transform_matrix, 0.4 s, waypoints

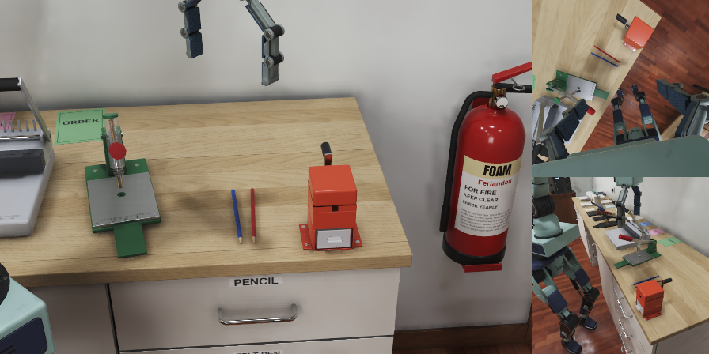R 509 -18 326, 0 0 -100, 0 -100 0, 138. Camera -244 -752 804, 63 56 -54, 66 -75 -1
matrix: 1.000 0.000 0.000 0.509 0.000 -1.000 0.000 -0.018 0.000 0.000 -1.000 0.326; gripper: 0.138

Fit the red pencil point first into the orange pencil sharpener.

matrix: 0.997 -0.079 0.000 0.514 -0.079 -0.997 0.000 -0.014 0.000 0.000 -1.000 0.318; gripper: 0.102
